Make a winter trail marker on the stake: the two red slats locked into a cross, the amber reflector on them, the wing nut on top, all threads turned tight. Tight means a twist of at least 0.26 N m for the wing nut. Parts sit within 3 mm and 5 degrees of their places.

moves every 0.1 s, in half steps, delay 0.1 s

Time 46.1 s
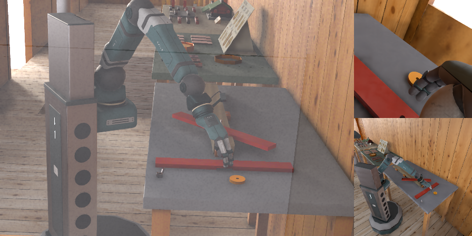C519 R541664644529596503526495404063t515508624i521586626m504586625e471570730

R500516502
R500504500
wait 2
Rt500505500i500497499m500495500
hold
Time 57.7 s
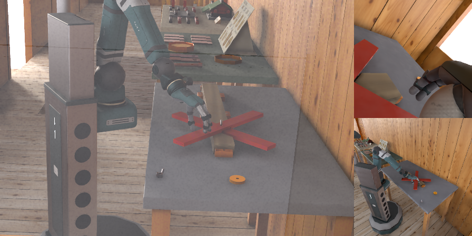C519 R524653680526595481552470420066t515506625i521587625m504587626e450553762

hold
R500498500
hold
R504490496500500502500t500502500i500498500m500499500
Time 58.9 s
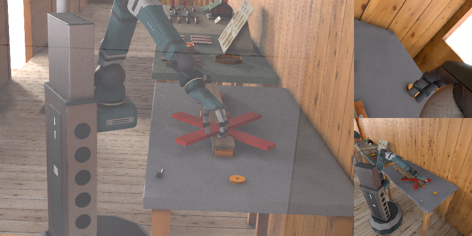C519 R535648656514599490554484418057t515511624i521583625m504583625e461558747

R538498409506500510500
R538498409506500510500
R538498409506500508500
R536506413504500508500
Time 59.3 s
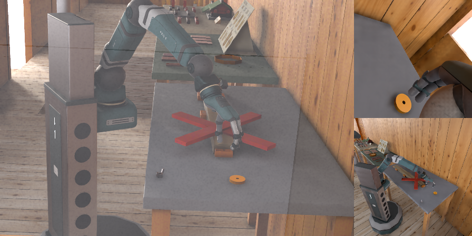C519 R543648636505600496555494417058t515510624i521583625m504583625e471569731

R533524423504498508500
R525540440504498506500
R515548464
R508540484
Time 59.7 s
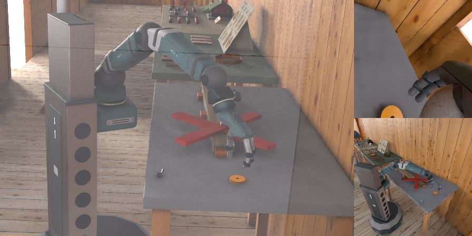C519 R549655621499600501556501417058t515510624i521583625m504583625e480587716

R502518494
hold
R500496500
R500496500500500500500
hold
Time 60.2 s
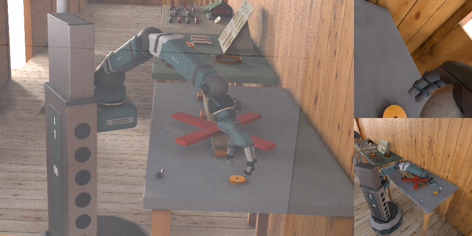C519 R550659620500600500556500417058t515510624i521583625m504583625e481591714

R500498500
R500504500
R500522500
R500536500
R500536500500502498500
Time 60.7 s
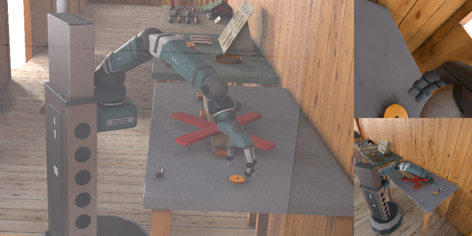C519 R550661620500600500556500417058t515510624i521583625m504583625e481591714

R500526500
hold
hold
hold
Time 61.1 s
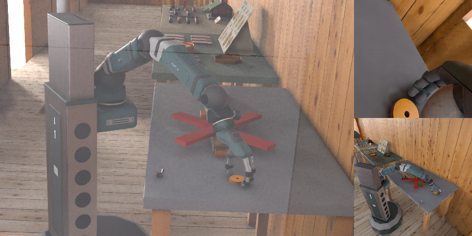C519 R550667620501600500556500417058t515510624i521583625m504583625e482593713

Rt500506500i500495500m500495500
hold
Ri500495500
R500502500t500505500i500495500m500496500
Ri500495500m500496500
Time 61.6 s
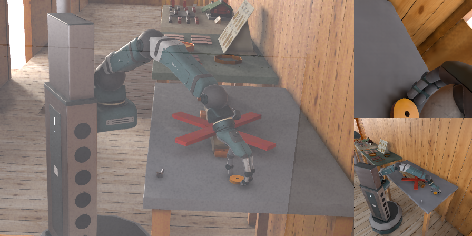C519 R550667620501600500556500417050t515513624i521578625m504578625e482593713

Rt500505500i500495500m500496500
Ri500495500m500496500
Rt500505500i500495500m500496500
Rt500505500i500495500m500496500
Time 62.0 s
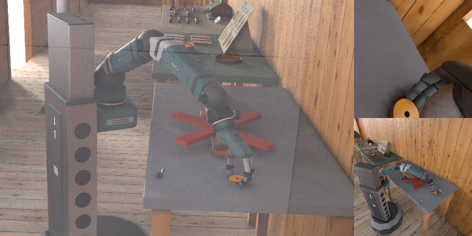C519 R550667620501600500556500417042t515515625i521572625m504573625e482593713

Rt500501500i500495500m500496500
Ri501500500m500496500
Rt500504499i500498499m500501500
R500502500t500510499i500495499m500500499
Rt501515498i499492498m500498499
Rt501515498i499492498m500496499
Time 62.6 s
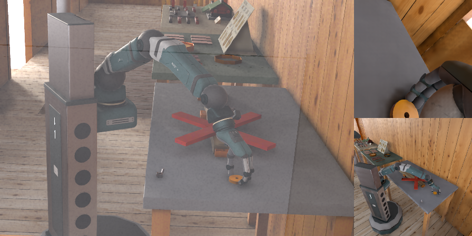C519 R550667620501600500556500417040t515516624i521570625m504571625e482593713

Rt501515498i500491498
Rm500496499
hold
hold
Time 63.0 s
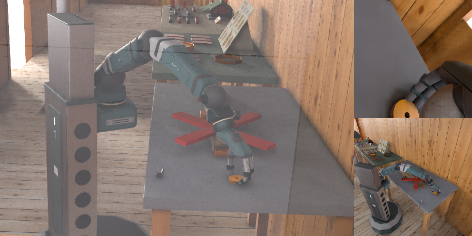C519 R550667620501600500556500417038t515517624i522570625m504570625e482593713

R500488502
R500472504
R500446508
R498428512500498500500t501510499i499494499m500497500
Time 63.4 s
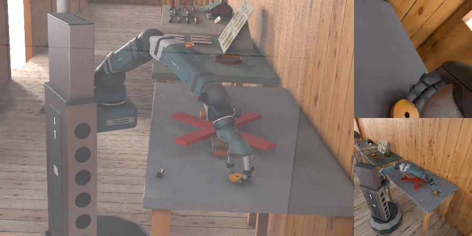C519 R550665620501600500556500417038t515517624i522570625m504570625e482591714

R496414520
R497410532500498500500m500497499
R493426558500496500500
R492450580500494502500
